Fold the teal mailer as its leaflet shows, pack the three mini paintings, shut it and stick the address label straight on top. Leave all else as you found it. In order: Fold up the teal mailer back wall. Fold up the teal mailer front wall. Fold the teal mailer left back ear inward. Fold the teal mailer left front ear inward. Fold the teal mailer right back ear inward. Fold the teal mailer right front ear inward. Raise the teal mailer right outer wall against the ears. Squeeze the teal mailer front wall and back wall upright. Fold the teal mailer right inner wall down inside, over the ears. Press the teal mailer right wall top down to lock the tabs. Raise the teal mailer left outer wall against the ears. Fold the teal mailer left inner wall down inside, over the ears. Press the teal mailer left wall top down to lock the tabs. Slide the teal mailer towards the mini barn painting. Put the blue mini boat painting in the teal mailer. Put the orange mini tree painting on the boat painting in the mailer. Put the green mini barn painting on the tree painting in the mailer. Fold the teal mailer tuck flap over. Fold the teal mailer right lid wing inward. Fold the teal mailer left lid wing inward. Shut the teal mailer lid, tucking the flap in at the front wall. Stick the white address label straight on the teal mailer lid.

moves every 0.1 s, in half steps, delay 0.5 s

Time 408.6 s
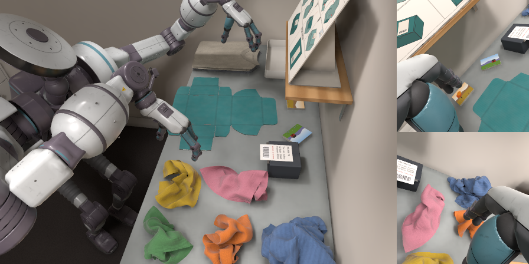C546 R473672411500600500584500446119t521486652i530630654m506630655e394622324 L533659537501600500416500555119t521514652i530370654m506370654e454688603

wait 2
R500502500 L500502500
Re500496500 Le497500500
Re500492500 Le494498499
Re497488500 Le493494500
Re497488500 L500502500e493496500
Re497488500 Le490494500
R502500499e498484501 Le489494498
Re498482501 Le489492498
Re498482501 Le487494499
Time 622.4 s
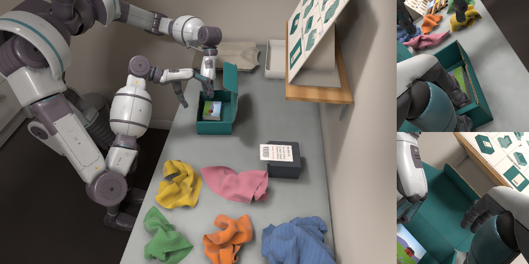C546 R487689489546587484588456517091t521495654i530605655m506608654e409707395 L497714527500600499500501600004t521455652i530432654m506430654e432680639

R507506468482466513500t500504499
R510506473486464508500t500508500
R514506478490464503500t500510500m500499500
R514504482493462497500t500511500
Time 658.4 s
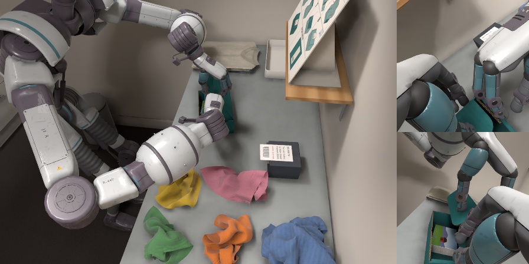C546 R497697470487587547532459585008t522544653i530572654m506571655e412658352 L503685487499600500403499524031t522468654i530416655m506418655e478666604

Re499494498 Lt499495500
R500502500
Li499503500
Rm500499500 Lt499495499
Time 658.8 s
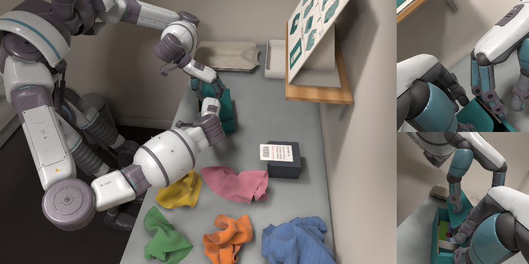C546 R495701470487587547531459586008t522544653i530572654m506572654e410660351 L498690487517599499404516524031t523469653i530417655m506418655e474670606

L502502499
Li500503499
R505500494500498500500 Lt499495498
R516500481500496497500 Lt499494498
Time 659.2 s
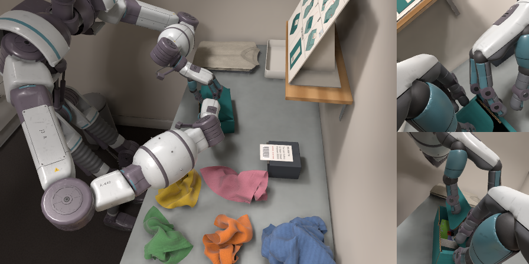C546 R494702470487587547531459586009t522544653i530572654m506573655e409659351 L497691488521598498405521524030t522468654i530416655m506418655e473671607

R535502470501490494500
R558508464503482490500 Li501504499
R580516467503474488500e564520545
R594524479504468485500e587520563
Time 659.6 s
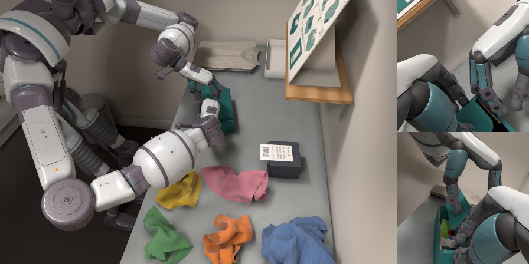C546 R494703470487587547531459586008t522544653i530572654m506572654e409659351 L497692487521598498405520524030t522468654i529417655m506418655e473672607

R599528493503464483500e603518578 Li500505499
R598532506502462482500e610516591
R593536519502464482500e610510601
R588538533502464482500e608502609
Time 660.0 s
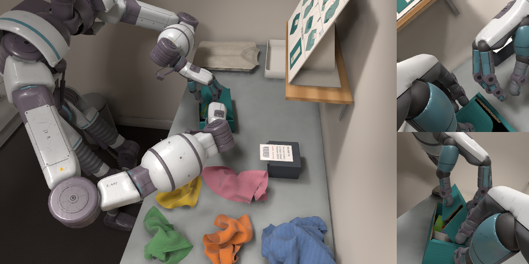C546 R502704464487587547522456587008t522544653i530572654m506572654e412661354 L497692487521598499405520524029t521467653i530416655m506418655e473672607

R571536547501470484500e593498605 Lt499495500
R548532559499476488500e571500589
R522524568500486493500e543504563
R501516570
